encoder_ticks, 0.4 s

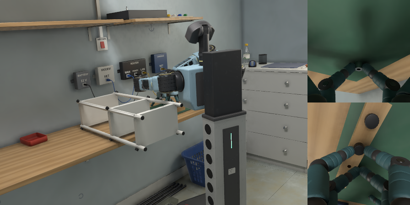R joints 115 4 -114 99 -71 70 -138, 393 37 855, 6 -6 -100, 72 69 0, 12, tips 19 -13 131, 19 15 131, -19 7 128, -19 -4 128. L joints 83 15 -90 69 -103 65 110, 610 1 816, 30 -22 -93, 59 81 0, 112, tips 19 90 116, 19 -92 115, -19 -12 131, -19 13 130. Torso joints 591. Base. Camera -1310 933 1346, 89 -39 -23, -42 -90 -8
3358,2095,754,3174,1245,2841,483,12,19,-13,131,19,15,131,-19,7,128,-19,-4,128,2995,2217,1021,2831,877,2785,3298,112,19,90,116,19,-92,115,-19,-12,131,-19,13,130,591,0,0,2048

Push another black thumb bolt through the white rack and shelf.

3385,2102,770,3173,1273,2861,471,0,19,0,126,19,-7,122,-19,-3,122,-19,6,122,3016,2222,1034,2842,890,2810,3299,112,19,92,114,19,-92,115,-19,-3,127,-19,5,127,591,0,0,2048
